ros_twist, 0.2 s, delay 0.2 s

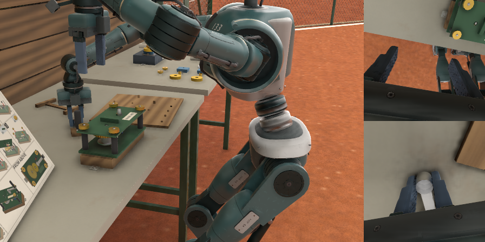R 597 -120 13, 0 -1 -100, -92 -38 1, 24. L 418 281 321, 0 0 -100, -23 -97 0, 80. Base. Camera 143 1269 559, 6 -93 -35, -100 -7 2

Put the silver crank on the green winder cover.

right_twist: {linear: {x: 0.001, y: 0.000, z: 0.094}, angular: {x: 0.00, y: 0.00, z: 0.13}}
right_gripper: {position: 0.014}
left_twist: {linear: {x: 0.000, y: 0.000, z: 0.000}, angular: {x: 0.00, y: 0.00, z: 0.00}}
left_gripper: {position: 0.080}
cmd_vel: {linear: {x: 0.000, y: 0.000}, angular: {z: 0.00}}
